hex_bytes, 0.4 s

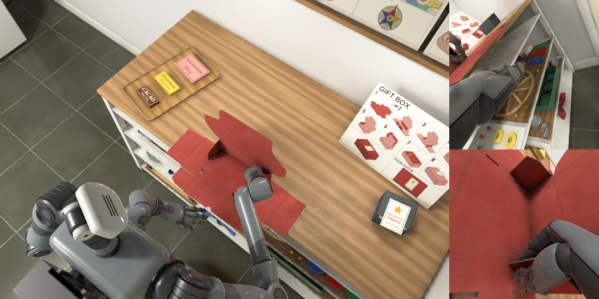R 84 1405 612, 27 96 10, -39 1 92, 0, tips 17 37 123, 24 50 123, 6 50 123, -13 51 119. L -221 1517 493, 16 99 -1, -99 17 4, 28, tips 58 -103 74, 33 -143 96, 6 -153 101, -22 -145 97. Base. Camera 2245, -3 88 48, 100 3 0

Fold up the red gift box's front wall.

800800800800800800FFF8008008008008008008008008008008008007F27EB849800800800B45800800800800800800800800800800800800800800800
